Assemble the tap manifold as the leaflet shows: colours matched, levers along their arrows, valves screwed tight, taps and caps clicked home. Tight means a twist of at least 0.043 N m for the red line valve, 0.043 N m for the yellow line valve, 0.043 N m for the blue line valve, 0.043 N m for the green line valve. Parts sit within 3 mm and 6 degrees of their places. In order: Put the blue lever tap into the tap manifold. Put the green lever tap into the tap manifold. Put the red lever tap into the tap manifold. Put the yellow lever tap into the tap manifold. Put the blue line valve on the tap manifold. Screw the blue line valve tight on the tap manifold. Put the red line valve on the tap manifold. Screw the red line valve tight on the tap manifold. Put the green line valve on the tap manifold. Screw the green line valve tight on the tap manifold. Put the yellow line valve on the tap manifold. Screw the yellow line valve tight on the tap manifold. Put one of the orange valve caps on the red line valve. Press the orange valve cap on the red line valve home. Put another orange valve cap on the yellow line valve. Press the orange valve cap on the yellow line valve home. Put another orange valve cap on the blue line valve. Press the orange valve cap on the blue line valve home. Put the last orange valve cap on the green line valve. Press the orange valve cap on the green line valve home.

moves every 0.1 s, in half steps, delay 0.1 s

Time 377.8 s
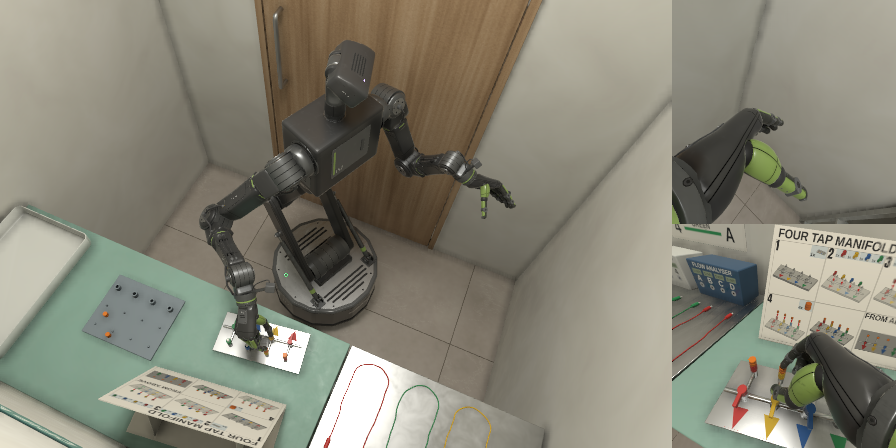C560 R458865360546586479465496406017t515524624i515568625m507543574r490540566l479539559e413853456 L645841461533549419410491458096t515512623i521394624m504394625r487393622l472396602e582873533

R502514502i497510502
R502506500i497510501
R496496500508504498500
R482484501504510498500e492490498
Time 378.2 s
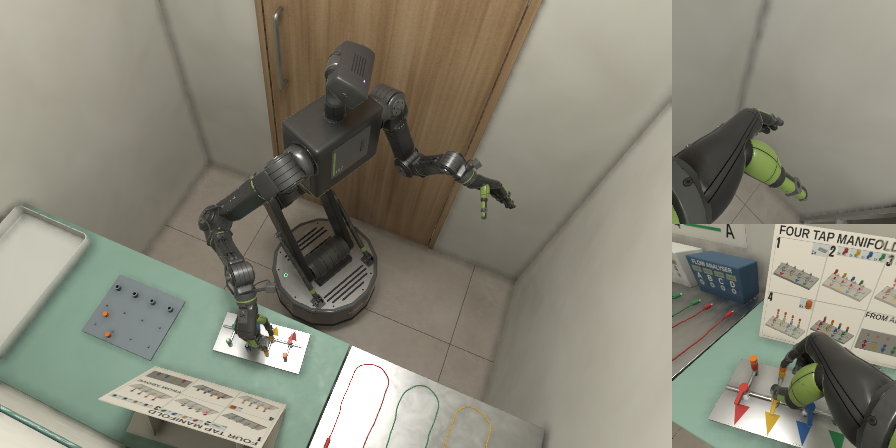C560 R458864360546587482465499406019t515524624i514572626m507543574r490540566l479539559e412852456 L645841461533549419410491458096t515512623i521394624m504394625r487393622l472396602e582873533

R462476507500516498500i499503500
R433482516500526498500i501494499
R413490519498534496500i502492499
R405498521498538496500
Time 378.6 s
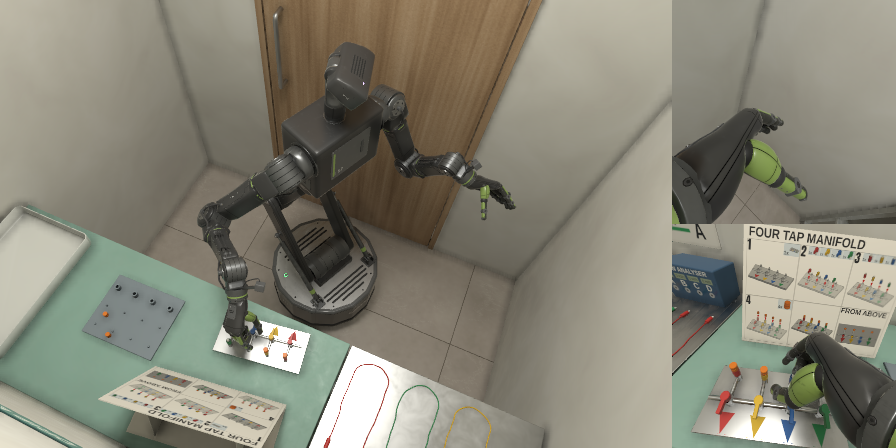C560 R447861361545586475451500413020t515524624i514575626m507543574r490540566l479539559e411852459 L645841460533549420410492458096t515512623i521394624m504394625r487393622l472396602e582873533

R403502519498536496500
R403504519496536496500
R405506519496538498500i500499500e511508536
R405508519496538498500e509506530
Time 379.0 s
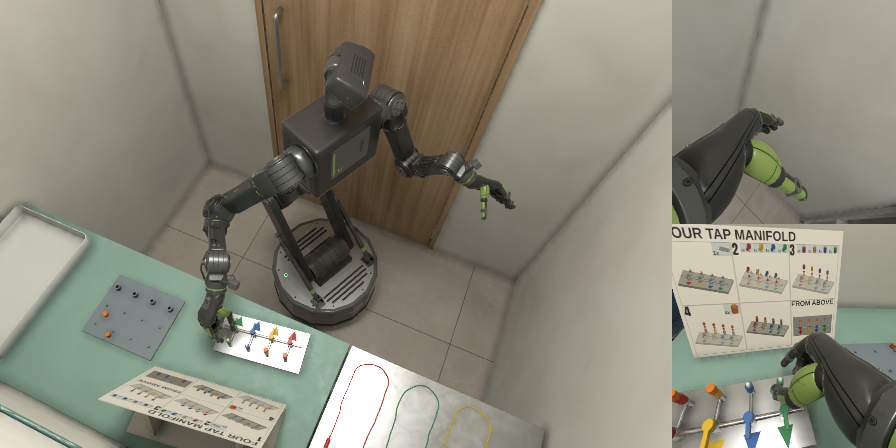C560 R426862365539584462429500429018t515524624i515571626m507543574r490540566l479539559e414855468 L645840460533549419410492458096t515512623i521394624m504394625r487393622l472396602e582873533

R403508519496538498500
R403510519496538498500
R405510519496538498500
R405510519496538500500
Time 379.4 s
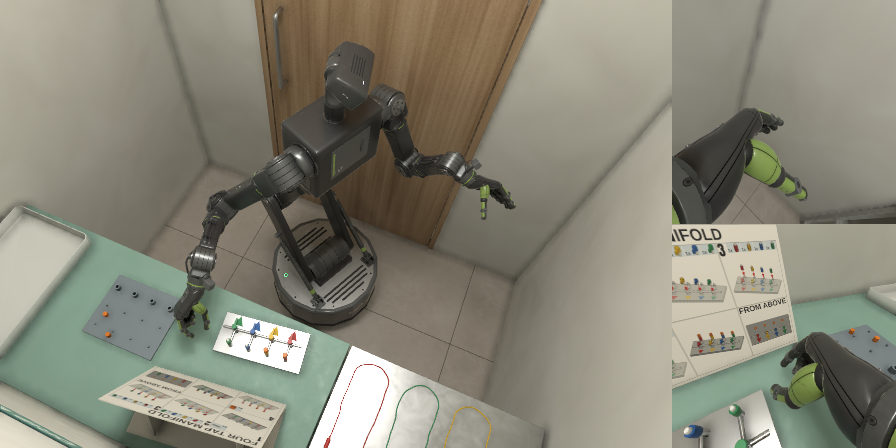C560 R404864368528582450412500452018t515524624i515570626m507543574r490540566l479539559e416857474 L645841460533549419410492458096t515512623i521394624m504394625r487393622l472396602e582873533

R407510517496538500500
R405512517496538500500e504504496
R407512517496538500500
R407512517496538500500
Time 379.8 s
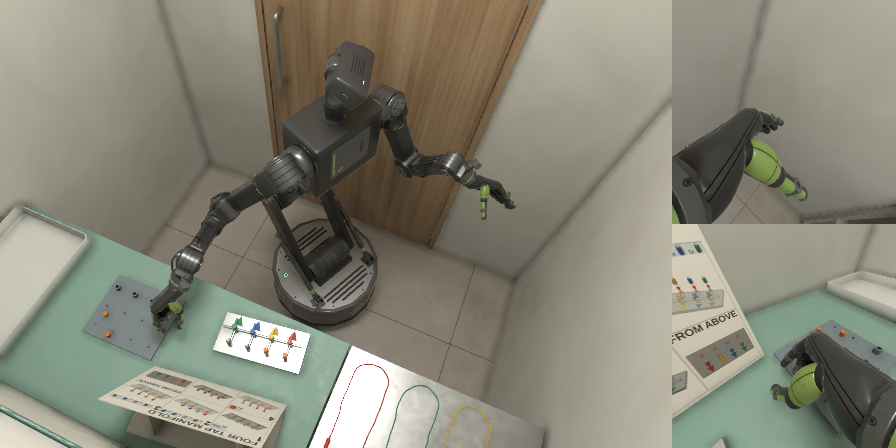C560 R383867371514580442403500478018t515524624i515570626m507543574r490540566l479539559e418859474 L645840460533549419410492458096t515512623i521394624m504394625r487393622l472396602e582873533

R409514515496538500500
R409514515496538502500
R407514515494538502500e499500470
R408516513494538502500e495496466
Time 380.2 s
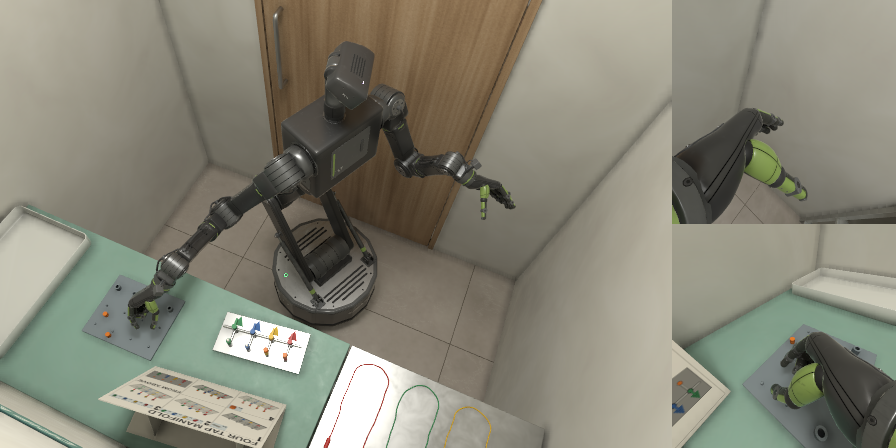C560 R362870374497578438400500505018t515524624i515570626m507543574r490540566l479539559e419860469 L645840460533549419410492458096t515512623i521394624m504394625r487393622l472396602e582873533

R410518511496538502500e493494458
R414518509496536502500e493490454
R424518506496532502500e493488454
R442518502498526502500e495490458
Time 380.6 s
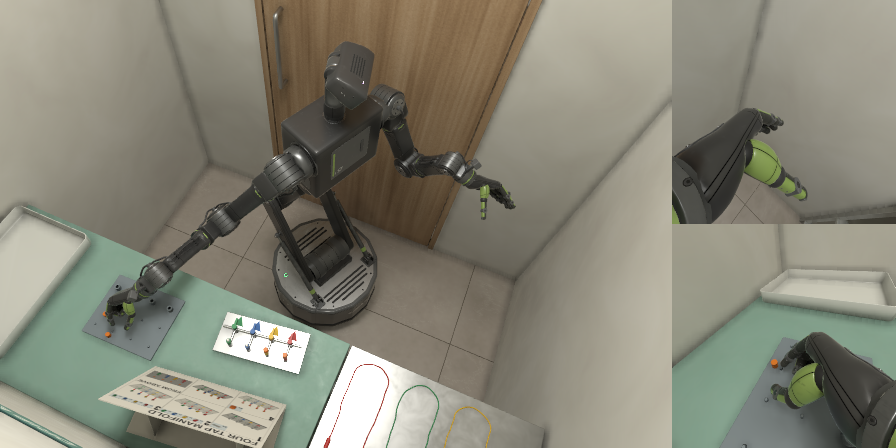C560 R342875376480576438405500532018t515524624i515570626m507543574r490540566l479539559e418859461 L645840460533549419410492458096t515512623i521394624m504394625r487393622l472396602e582873533

R464514499498518502500e497494468
R484506497498510502500e499496482
R498500498
R502498502500502502500
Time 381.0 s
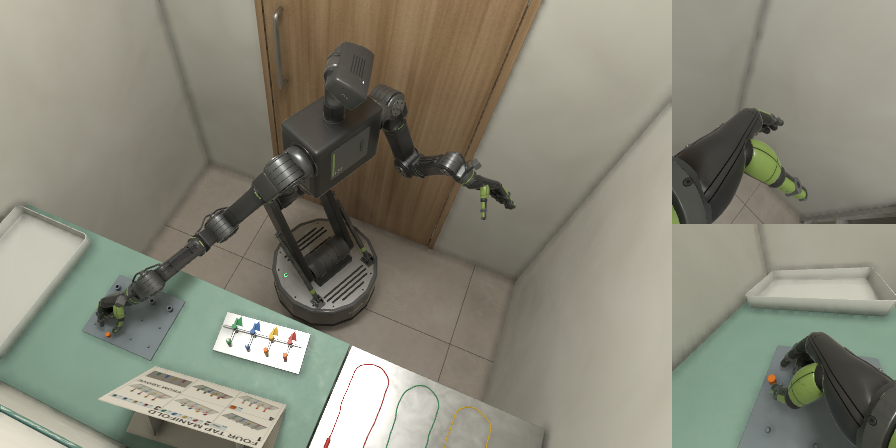C560 R334878376472575440409500542018t515524624i515570626m507543574r490540566l479539559e417857454 L645840460533549419410492458096t515512623i521394624m504394625r487393622l472396602e582874533

R502498502
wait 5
R502496500
hold
hold
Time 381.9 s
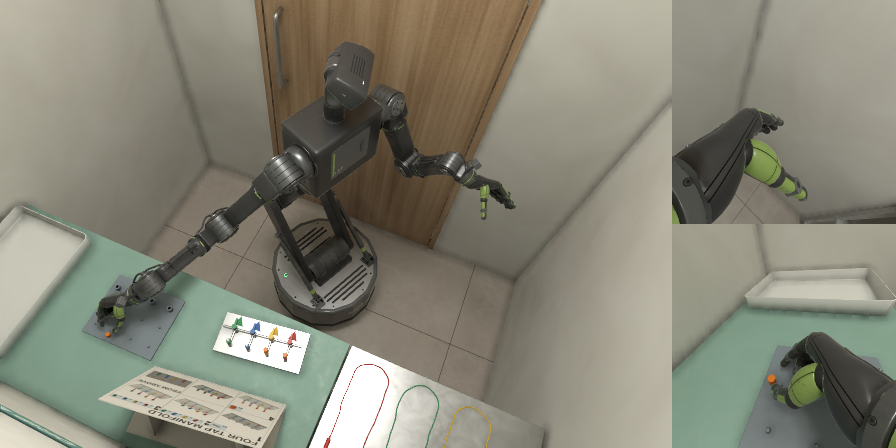C560 R334878376472575440409499542018t515524624i515570626m507543574r490540566l479539559e417857454 L645841460533549419410492458096t515512623i521394624m504394625r487393622l472396602e582873533

R500508490t500503500i500496500
R497518482502500500500i500495499
R497518482t501507499i501491498m500500498r500500498l500500498
R496514488t500501500i500497500m499500500r501500500l500501500
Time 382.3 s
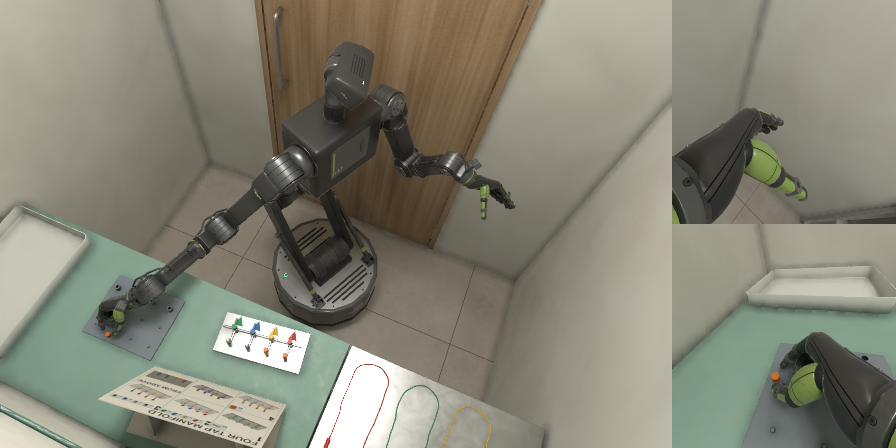C560 R334881374472575441409499542013t515526624i515566625m507543574r490540566l479539559e417857452 L645841460533549419410492458096t515512623i521394624m504394625r487393622l472396602e582873533

R498508494t500505499i500495499m500500499r500500499l500500499
Rt499498501i499503501m500500501r500500501l500500501
R502498500
hold
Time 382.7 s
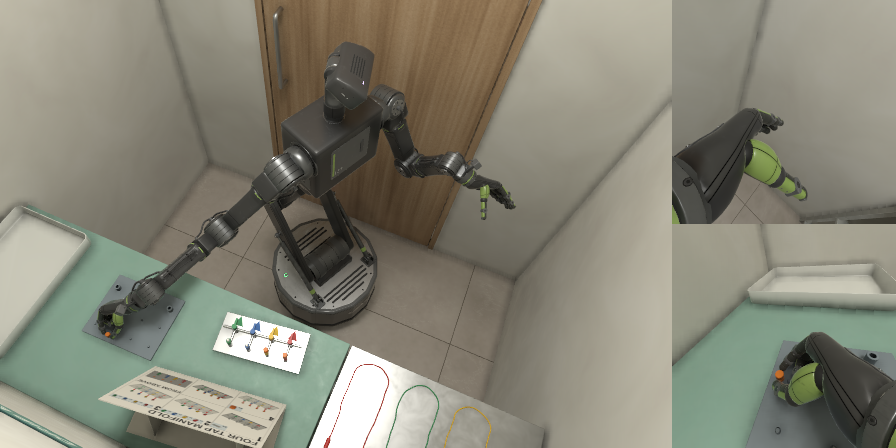C560 R333882372472575441409499542009t515529624i515564625m506543574r490540566l479539559e417856450 L645841460533549419410492458096t515512623i521394624m504394625r487393622l472396602e582873533

hold
Rt500505500i501495500
hold
R502500500t500505500i501494500
Rt499505500i500495500
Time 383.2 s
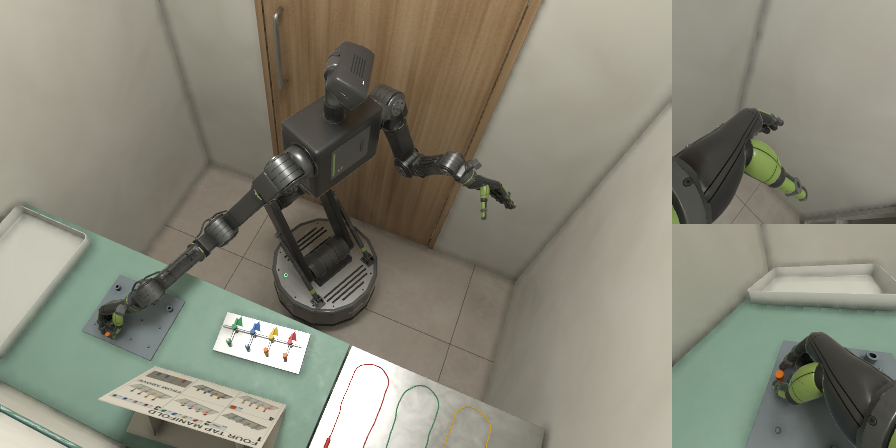C560 R333882372472575441409499542006t516531625i516562626m506543574r490540566l478539559e417856450 L645841460533549419410492458096t515512623i521394624m504394625r487393622l472396602e582873533

Rt499505500i500495500
R500500500t499503499i500497499
Rt500508497i501492497m500500498r500500498l500500499
Rt501513495i502488495m500500497r500500497l501500497
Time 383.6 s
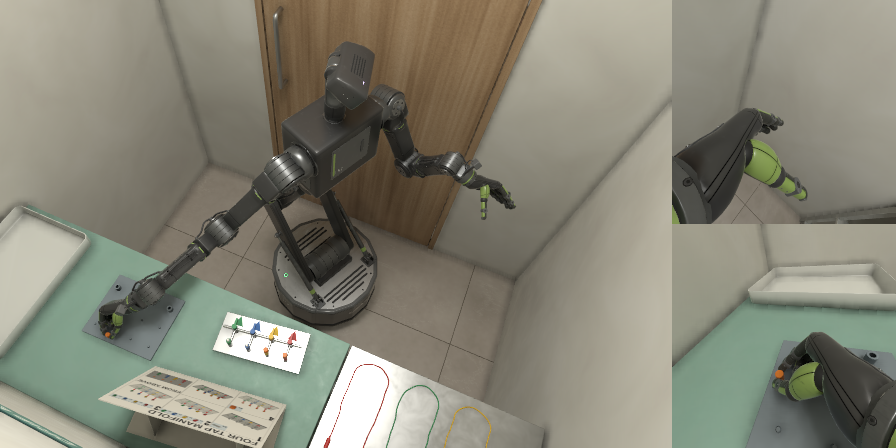C560 R333882372472575441409499542003t516533625i516559626m506543574r490540566l478539559e417856450 L645841460533549419410491458096t515512623i521394624m504394625r487393622l472396602e582873533

Rt501514495m500500497
R500492502t500515495i502488496m500500497r500500497l501501497
R500484502t500514496m500500497r500500497
R502476500t501512497i502490497m500500497l500500498
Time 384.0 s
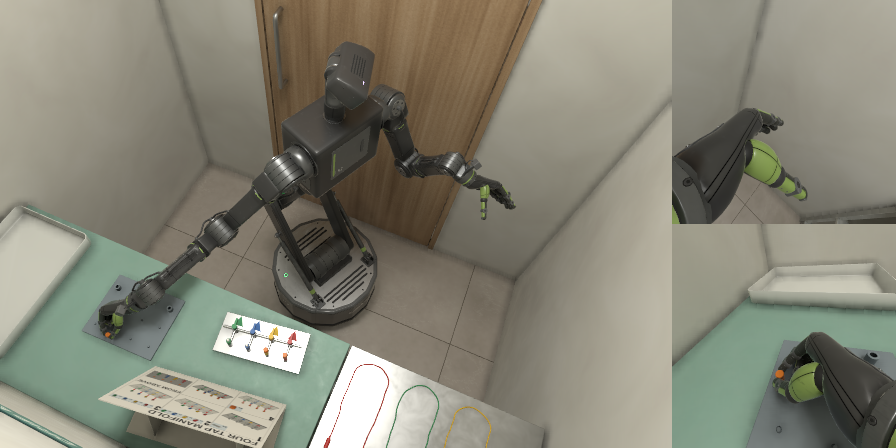C560 R333882372472575441409499542002t516534624i516558625m506544571r490540563l479539556e417856450 L645841460533549420410492458096t515512623i521394624m504394625r487393622l472396602e582874533

R502476502t501507498i501493498m500500497r500500497l500500498
R502482502t501506498i501494498m500500497l500500498
R502490502m500500497r500501498l500501498
Rl500501499
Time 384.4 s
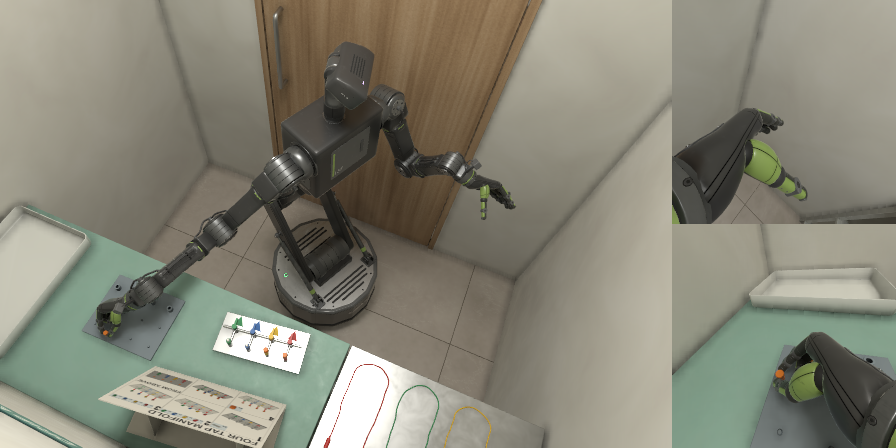C560 R333878372472575441409499542003t515534624i516559626m507544567r490540559l479540554e417855450 L645841460533549419410492458096t515512623i521394624m504394625r487393622l472396602e582873533

Rr500502499
hold
hold
R518484499500494500500
R540470497500486500500
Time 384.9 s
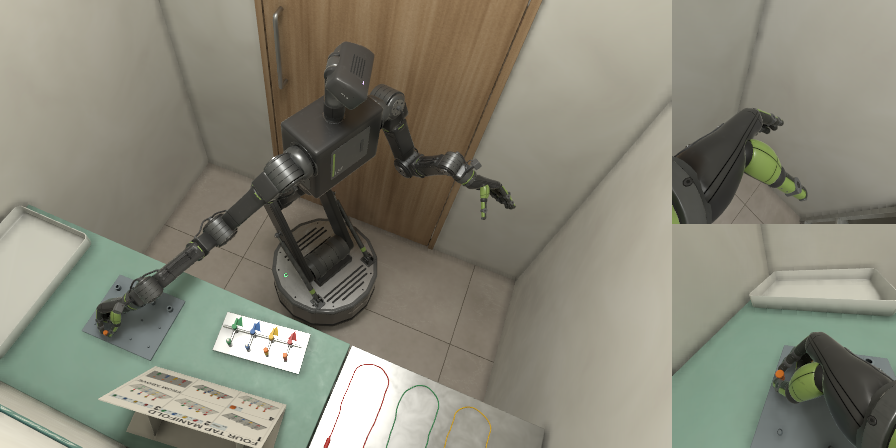C560 R334878372472575441409499542003t515534624i516559625m507544565r490542558l478541553e417855450 L645841460533549419410492458096t515512623i521394624m504394625r487393622l472396602e582873533

R564466494500478500500e507514536
R584470493500472498500i501493498m500500501r500500501e511516542
R596472491500470498500t501508498i501492498m500501500r499500500e515518540
R602474487500470500500t501510497i501491497m500501499r499500499l500500499e515518536
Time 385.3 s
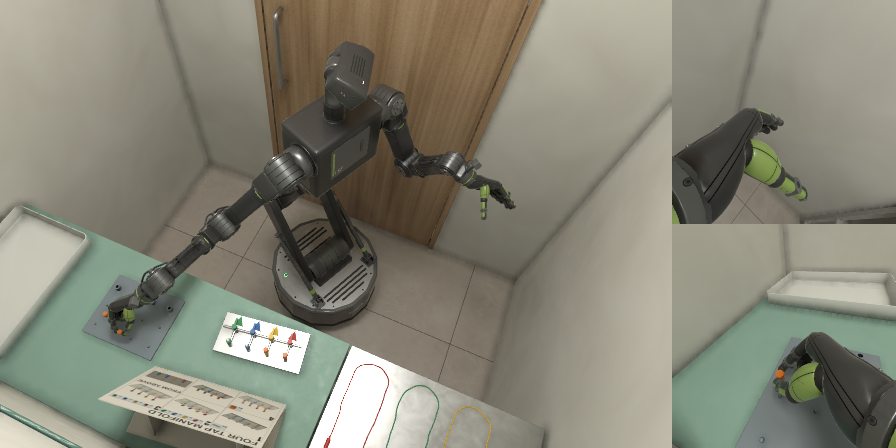C560 R346872371481576437404499528003t515534624i516559625m507544565r490542558l478541553e418858457 L645840460533549420410492458096t515512623i521394624m504394625r487393622l472396602e582873533

R605478485500468500500t501511497i501489496m500501498l500501499e513516534
R602480487500468498500t501512497i502488496r500501498e511512530
R602482487500468498500t501514496i502487496e511510526
R604484487500468498500m500500499l500500499e509508524
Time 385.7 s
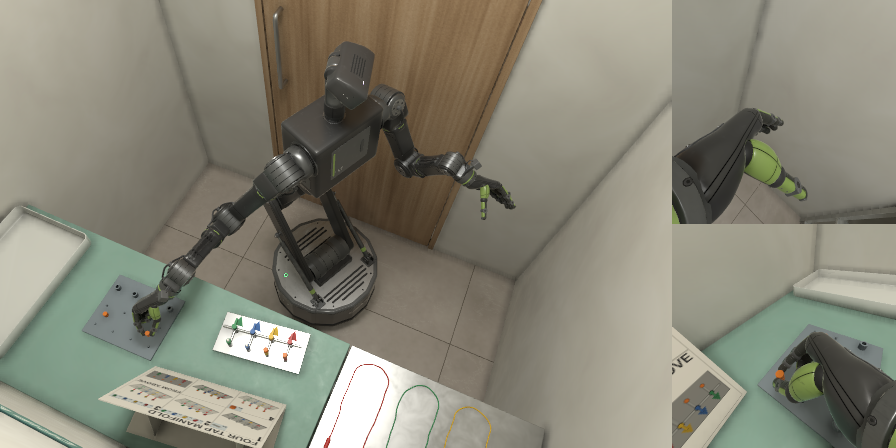C560 R371867367497576435400500504003t515534624i516558625m507545564r490543557l478542552e421862464 L645841460533549420410492458096t515512623i521394624m504394625r487393622l472396602e582873533

R606484487500468498500t501513496i502487495e507506520
R604484487500468498500e506504514
R602486487500468498500e504504510
R605488485500468500500e504502506
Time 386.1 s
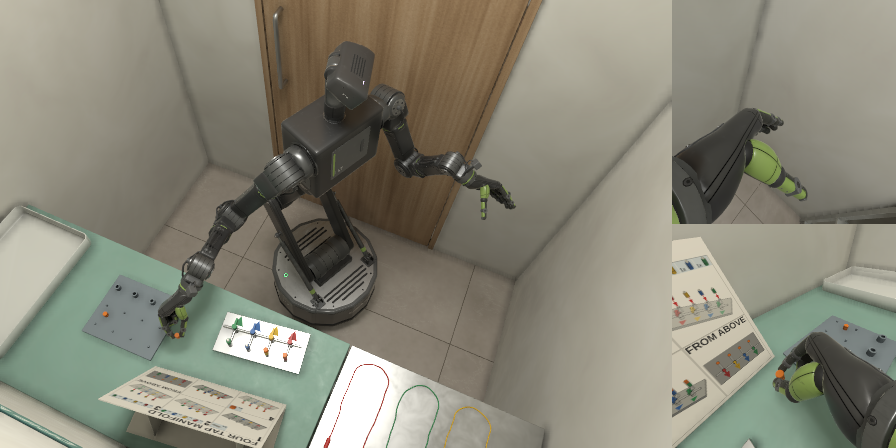C560 R394864365513576436402501480002t515534624i516558625m507545563r490543556l478542551e423863468 L645841460533549420410492458096t515512623i521394624m504394625r487393622l472396602e582873533

R605488485500468500500e502502500
R605488485500468498500t501511497i502489497e500502496
R605490485500468498500t501512496i502488496e500502492
R603492485500468498500t501513496e500500488
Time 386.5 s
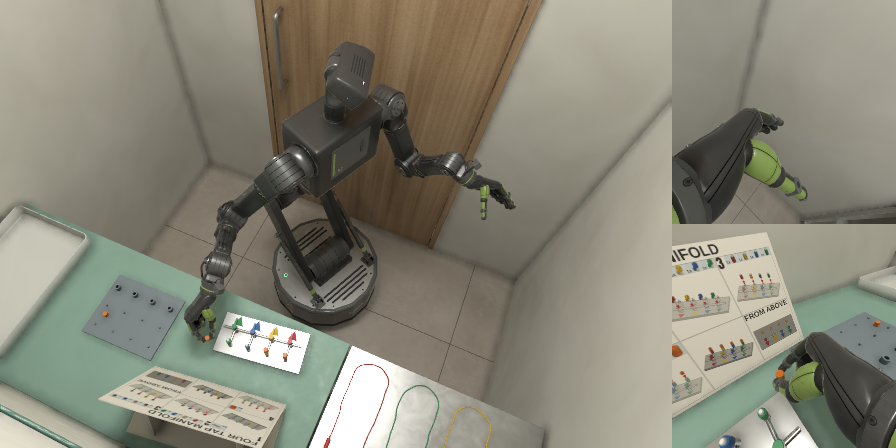C560 R417863362528576441409501459003t515534624i516558626m507545563r490543556l478542551e424864468 L645841460533549420410492458096t515512623i521394624m504394625r487393622l472396602e582873533

R598496487500470500500t501509497i501491497e502500486
R590500489500472500500t501508498i501492497e503502484
R568504492500478498500t501506498i501494498m500500501l501500501e502502488
R546508493500484498500r500499501
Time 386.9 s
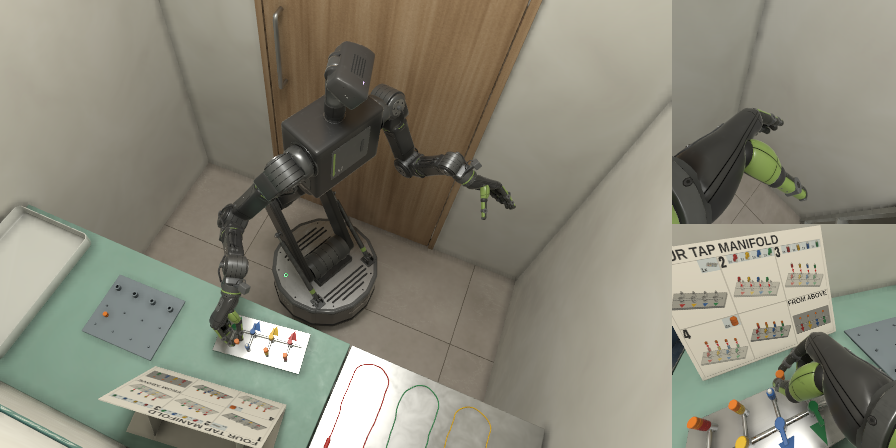C560 R438862359540576448420502440003t515534624i516558626m507545563r490543556l478542551e424864465 L645841460533549420410491458096t515512623i521394624m504394625r487393622l472396602e582873533

R526506497m500499502r500499502l501499502
R510502500500496500500
R502498502
R500498502
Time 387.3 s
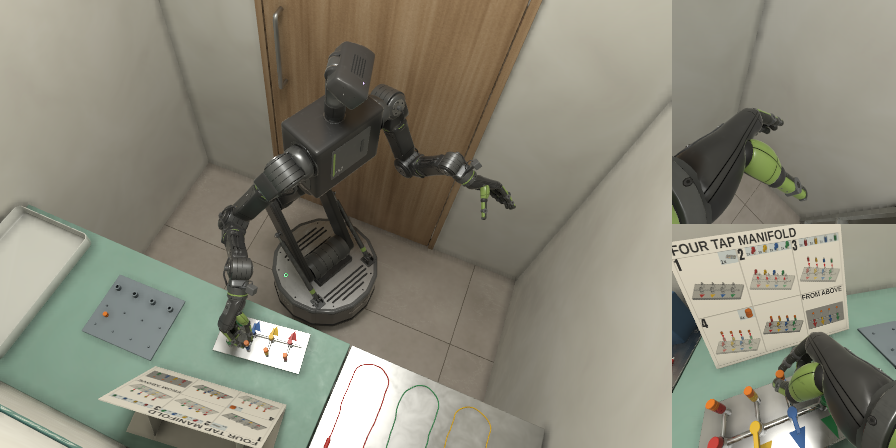C560 R443864359543576451423502436003t516534624i516559626m507544565r490542558l479541553e425865464 L645841460533549420410492458096t515512623i521394624m504394625r487393622l472396602e582873533

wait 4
R500498502
hold
hold
R498502502498500502500
R498506502
R498510504498500502500
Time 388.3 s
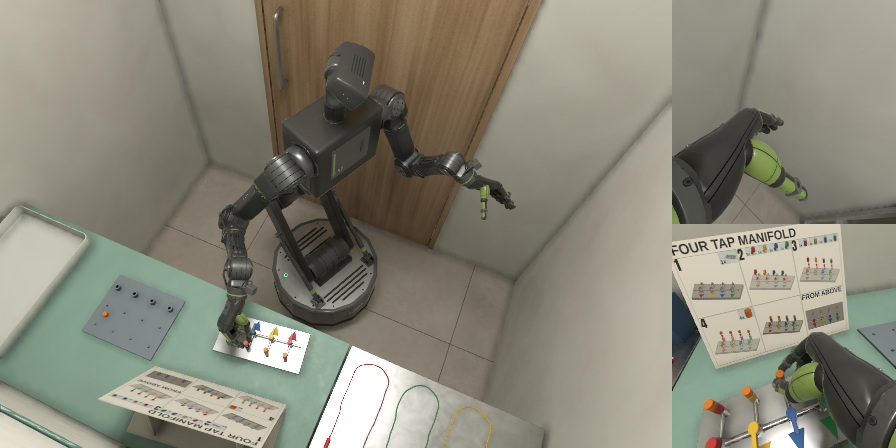C560 R442865359543575450423501436003t516534624i516559626m507544565r490542558l479541553e425865465 L645841460533549420410492458096t515512623i521394624m504394625r487393622l472396602e582873533

R500512502
R502512502
R502510502
hold
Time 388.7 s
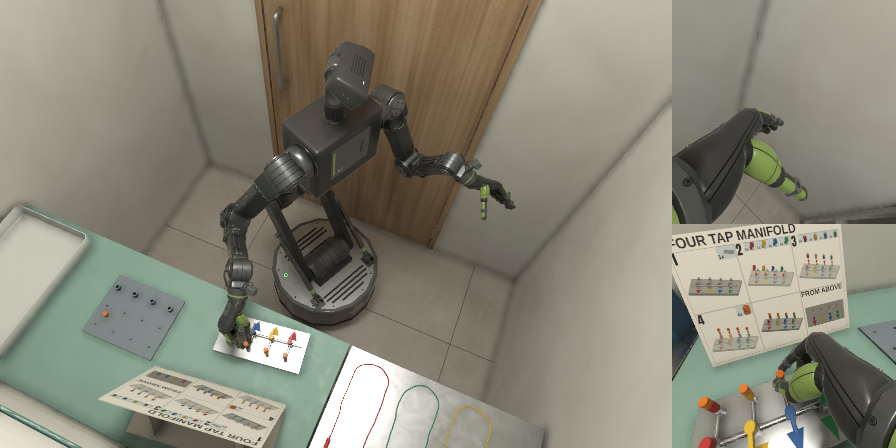C560 R442867359542575450424500436003t516534624i516559626m507544565r490542558l479541553e426865467 L645841460533549420410492458096t515512623i521394624m504394625r487393622l472396602e582873533

R500502502
hold
hold
hold
Rt500503499i501497499
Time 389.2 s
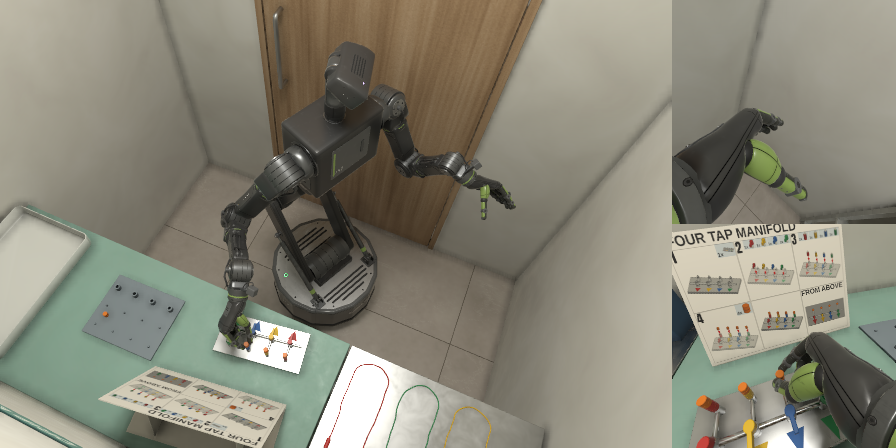C560 R442868359542575450424500436003t516534624i516559626m507544565r490542558l479541553e427866467 L645841460533549419410492458096t515512623i521394624m504394625r487393622l472396602e582873533

Rt499500500i500499500
Rt500498500i500502500
Rt500496500i499504500
Rt500490500i499511500m500500502r500500502l500500502
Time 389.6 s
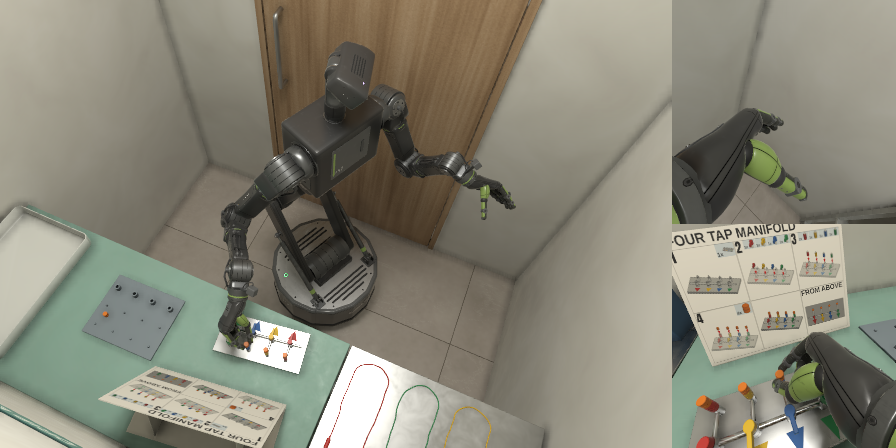C560 R442868359542575450423500436005t516532624i516560626m507544565r490542558l479541553e427866467 L645841460533549419410492458096t515512623i521394624m504394625r487393622l472396602e582873533

Rt500492500i499510500m500499505r500499505l501498503
Rm500500504l501498503
Ri500502500m499501504r500499504l501498503
Rt499500500m499501503r500499503l500500502
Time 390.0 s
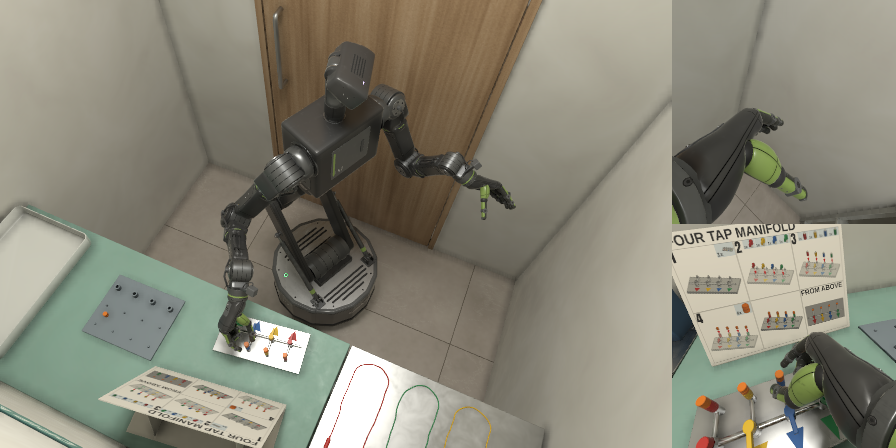C560 R442868359542575450423500436018t516524624i515570626m507543569r490541562l479539556e426866467 L645841460533549419410492458096t515512623i521394624m504394625r487393622l472396602e582873533

Rr500500502l500500502
R502492500504500502500m500500502r500500502
R502480500510500506500m500500502l500500501
R508472502512500510500l500501501
